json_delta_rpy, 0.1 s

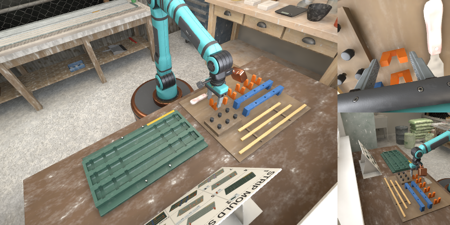R 581 -232 56, 0 0 -100, -92 40 0, 62. Base. Camera 822 -851 695, -45 50 -74, 80 59 -9

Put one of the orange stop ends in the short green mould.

{}
